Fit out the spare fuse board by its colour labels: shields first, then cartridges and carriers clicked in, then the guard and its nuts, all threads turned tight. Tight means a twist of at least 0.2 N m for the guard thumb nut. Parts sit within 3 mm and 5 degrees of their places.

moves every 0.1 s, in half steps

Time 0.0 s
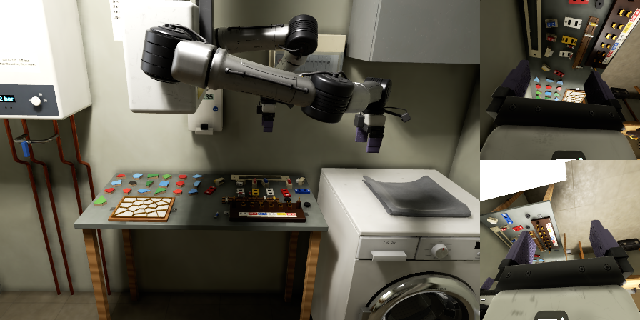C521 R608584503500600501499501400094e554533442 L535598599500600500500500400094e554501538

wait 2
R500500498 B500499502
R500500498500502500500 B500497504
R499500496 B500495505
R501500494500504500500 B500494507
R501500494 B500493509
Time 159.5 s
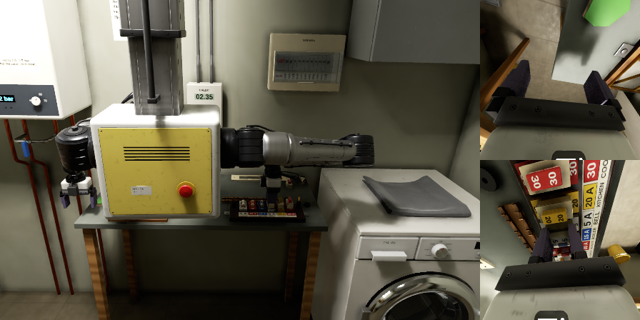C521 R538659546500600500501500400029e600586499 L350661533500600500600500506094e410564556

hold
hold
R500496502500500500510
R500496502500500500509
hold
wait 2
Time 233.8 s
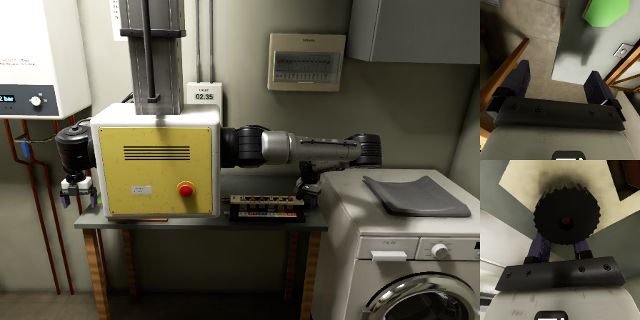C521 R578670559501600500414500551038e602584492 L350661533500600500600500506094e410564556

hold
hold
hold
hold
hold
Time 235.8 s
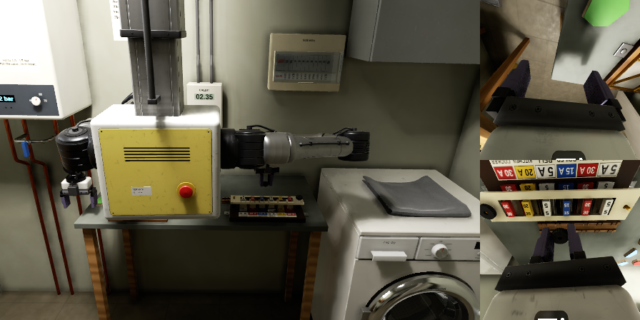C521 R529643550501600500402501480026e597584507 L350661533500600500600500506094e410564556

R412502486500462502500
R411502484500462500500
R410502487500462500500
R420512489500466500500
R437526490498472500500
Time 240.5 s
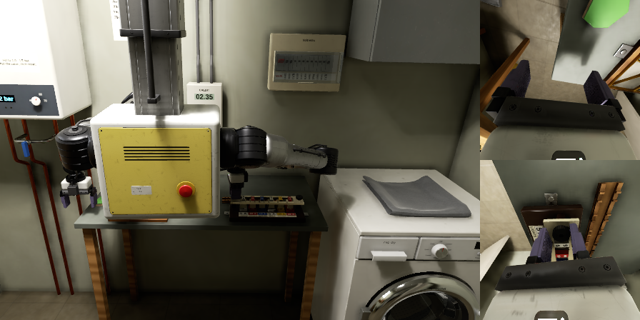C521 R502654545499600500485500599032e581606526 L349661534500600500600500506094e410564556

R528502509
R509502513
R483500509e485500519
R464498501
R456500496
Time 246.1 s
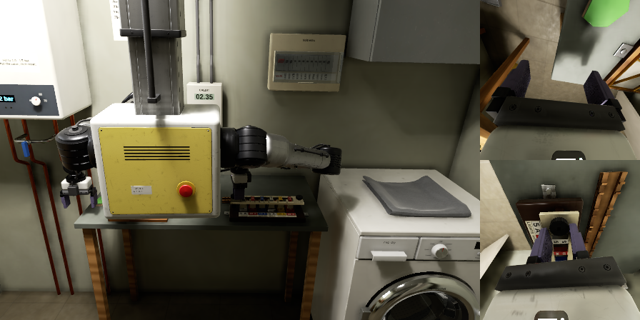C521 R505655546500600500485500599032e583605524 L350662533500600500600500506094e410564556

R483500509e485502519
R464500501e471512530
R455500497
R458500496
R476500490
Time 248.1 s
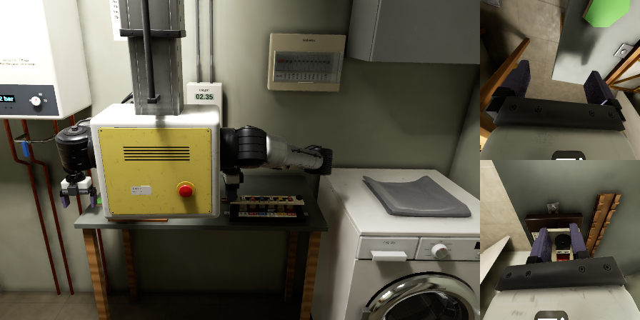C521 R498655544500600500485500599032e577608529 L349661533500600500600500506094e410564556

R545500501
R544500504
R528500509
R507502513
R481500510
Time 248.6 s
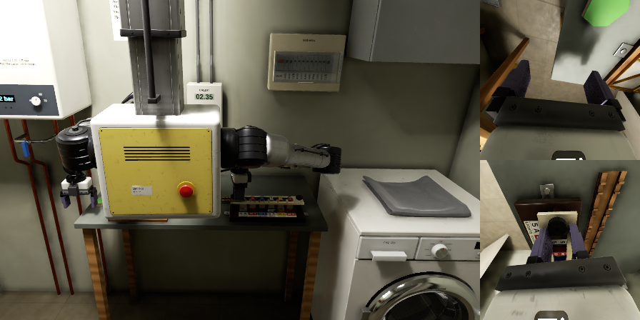C521 R504655547500600500485500599032e583604524 L350662533500600500600500506094e410564556

R464500501
R456500496
R456500496
R472500493
R489500494
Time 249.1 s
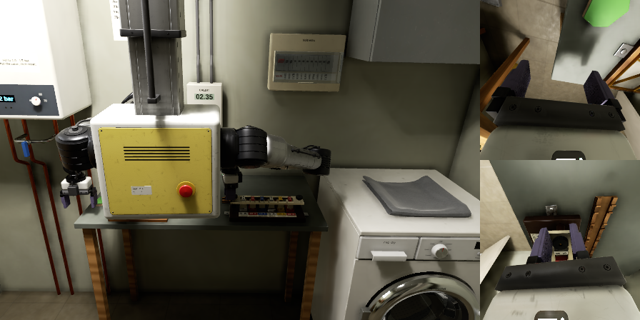C521 R496655545500600500485500599032e576609530 L350661533500600500600500506094e410564556

R499500494
hold
hold
hold
R517500503
R533500504500500500485
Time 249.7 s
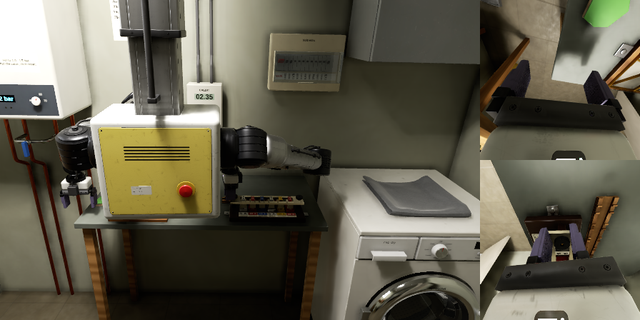C521 R497655545500600500485500599032e577608529 L349661533500600500600500506094e410564556

R527500503
hold
hold
hold
hold
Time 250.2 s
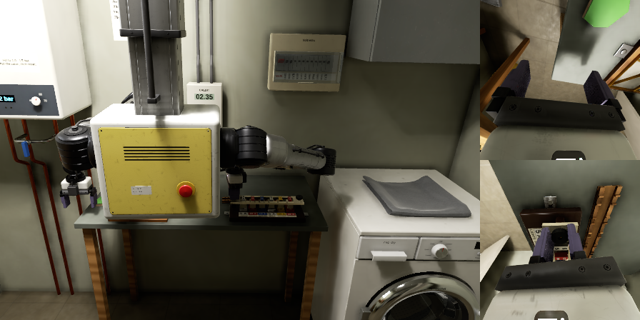C521 R500655545500600500485500599026e580607527 L350661533500600500600500506094e410564556

hold
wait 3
R502500500500500500510
R502500500500500500506
hold
hold
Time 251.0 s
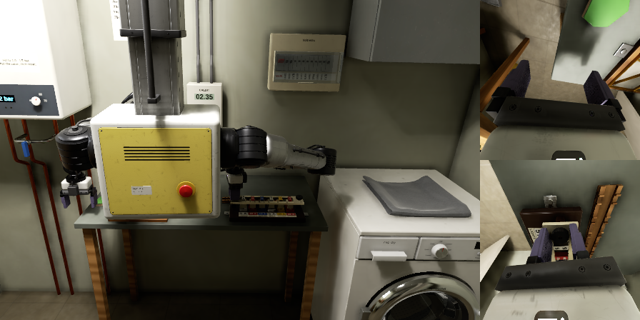C521 R500655545500600500485500599032e580607527 L350661533500600500600500506094e410564556

R500500500500480500500e501490504
R500500500500440500500
R500498500500412500500
R500500500498402500500
R500500500498402500500
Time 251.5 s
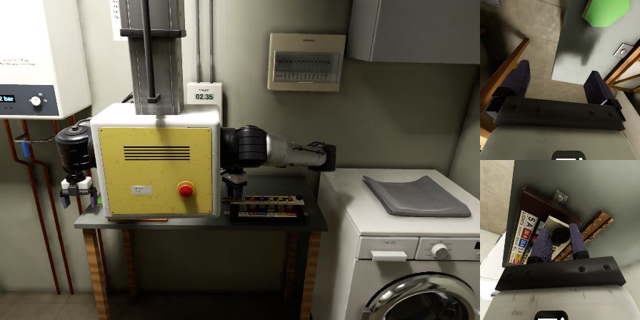C521 R500655545500600499435500576032e580604528 L350661533500600500600500506094e410564556

R500500500500402500500e500480510
R500498500500402500500
R500500500500402500500
R500500500500402500500
R500500500500402500500
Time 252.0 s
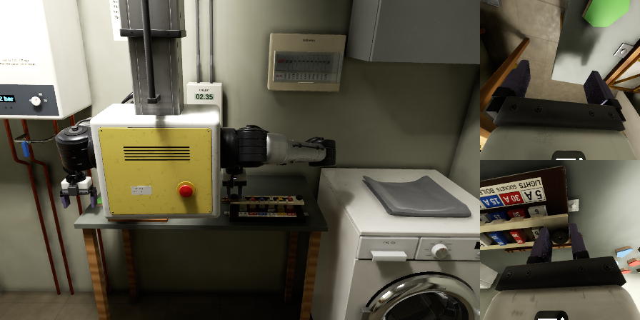C521 R500655545501600500401501486032e580600530 L350661533500600500600500506094e410564556

R500500500498404500500e500482508
R500500500498402500500
R500500502500402500500
R500500500500402500500
R500500500500424500500e499486506
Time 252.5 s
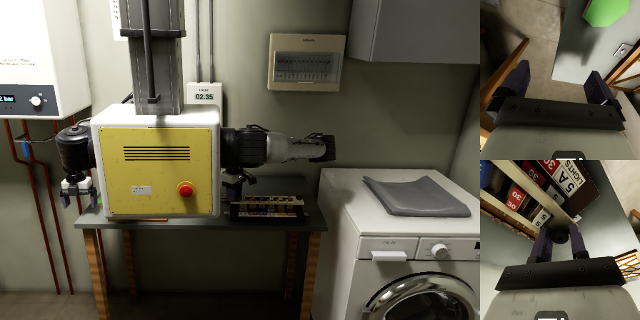C521 R500655545501600500449501414032e579597532 L350661533500600500600500506094e410564556

R500498500500462500500
hold
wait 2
R500500500500500500485
hold
hold
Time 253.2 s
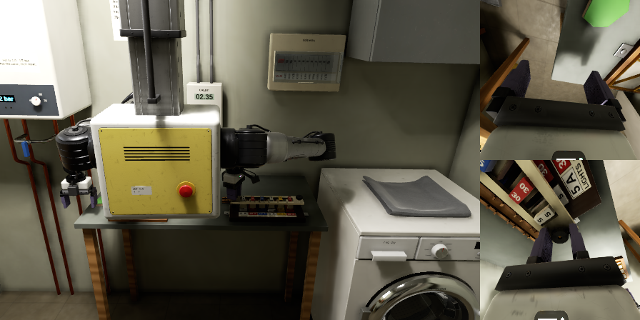C521 R500655545501600500457501410029e579595533 L350661533500600500600500506094e410564556

hold
hold
hold
R500500500500526500500
R500500500500570500500
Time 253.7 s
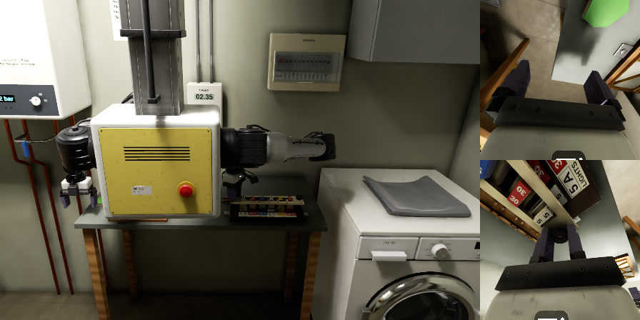C521 R500655545501600500451501413026e579596532 L350661533500600500600500506094e410564556

R500500500500602502500
R500500500500612502500e500514492
R500502500500614500500
R500502500500616500500
R500502500500592500500
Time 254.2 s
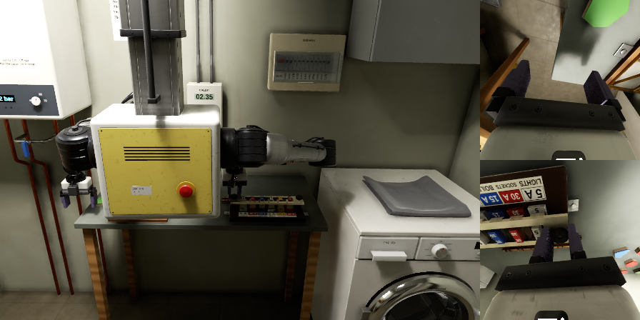C521 R500655545500600500400500492027e580600530 L350661533500600500600500506094e410564556

R500500500500546500500
hold
hold
R500500500500530500500e502498500
R500500500500554498500
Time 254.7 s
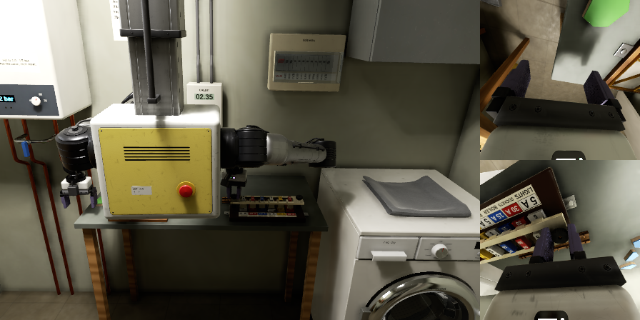C521 R500655545500600499403500523027e580601530 L350661533500600500600500506094e410564556

R500500500500562498500
R500500500502558500500
R500500500502538500500
R500500500500516500500
hold
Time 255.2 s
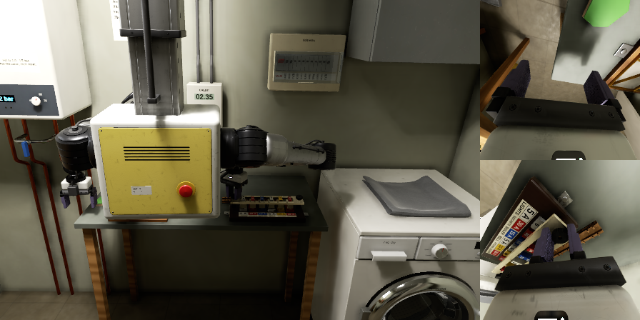C521 R500655545500600500415500553026e580603529 L350661533500600500600500506094e410564556

hold
R502500500500502500510
hold
hold
hold
hold
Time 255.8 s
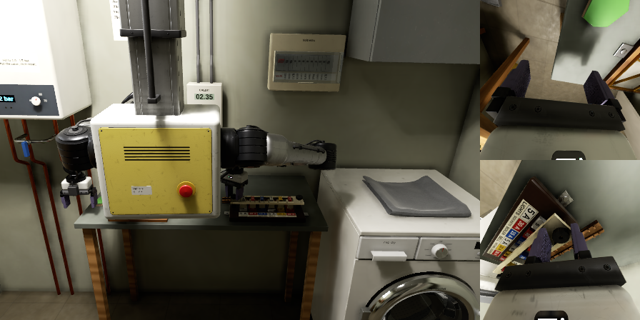C521 R500655545500600500416500554036e580603529 L350661533500600500600500506094e410564556

hold
R500490500
R500472500
R499450504500500500534
R499430506e501464514
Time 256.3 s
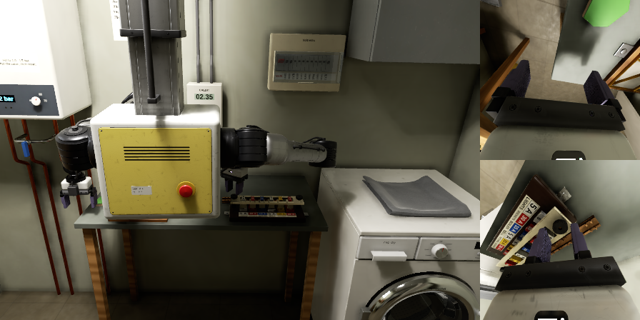C521 R500647546500600500416500554036e580600530 L350661533500600500600500506094e410564556

R500422508e499456516
R500422510
R498436509
R497456507
R499476504
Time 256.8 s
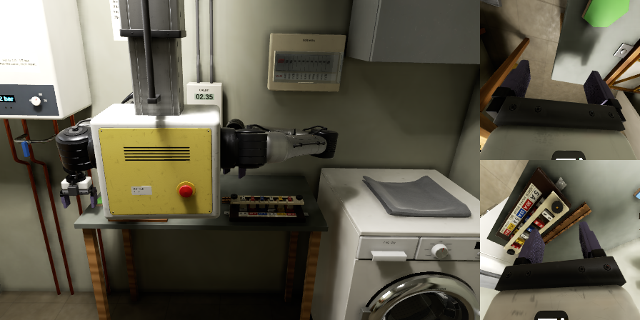C521 R500631548500600500416500554065e580591533 L350661533500600500600500506094e410564556

R500490502
hold
hold
hold
hold
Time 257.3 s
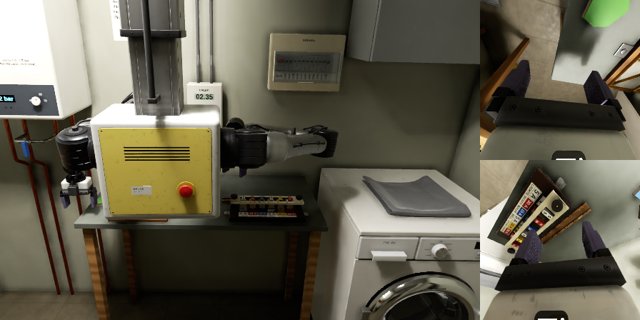C521 R500630548500600500416500554070e580591533 L350661533500600500600500506094e410564556

hold
hold
hold
hold
hold
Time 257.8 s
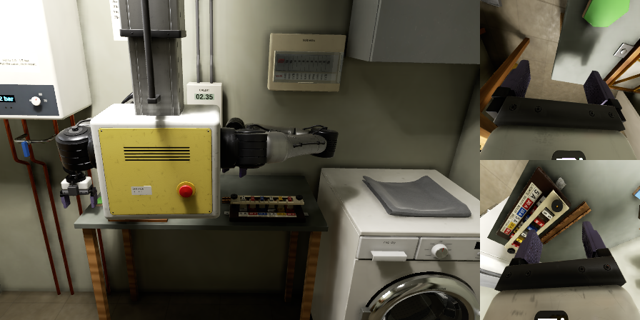C521 R500630548500600500416500554070e580591533 L350661533500600500600500506094e410564556

done
